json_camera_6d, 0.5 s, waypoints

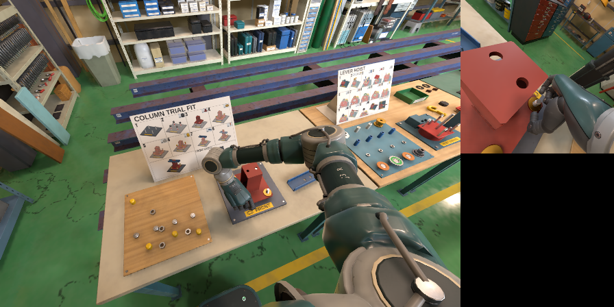R 49 187 696, 12 57 81, 64 58 -51, 28, tips 16 17 107, 16 77 107, 6 44 74, -10 40 66, -21 39 59. Base. Head -20 49. Camera 1557, 0 -65 -76
{"arm": {"position": [0.049, 0.187, 0.696], "rotation": [0.763, -0.574, 0.296, 0.635, 0.584, -0.505], "gripper": 0.028, "thumb": [0.016, 0.017, 0.107], "index": [0.016, 0.077, 0.107], "middle": [0.006, 0.044, 0.074], "ring": [-0.010, 0.040, 0.066], "little": [-0.021, 0.039, 0.059]}, "base": [0.000, 0.000, 0.000], "head": [-0.349, 0.859]}

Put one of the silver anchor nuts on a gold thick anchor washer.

{"arm": {"position": [0.007, 0.178, 0.652], "rotation": [0.881, -0.453, 0.138, 0.441, 0.677, -0.590], "gripper": 0.028, "thumb": [0.016, 0.017, 0.107], "index": [0.016, 0.076, 0.107], "middle": [0.006, 0.044, 0.074], "ring": [-0.010, 0.040, 0.066], "little": [-0.021, 0.039, 0.060]}, "base": [-0.001, 0.000, -0.001], "head": [-0.349, 0.859]}
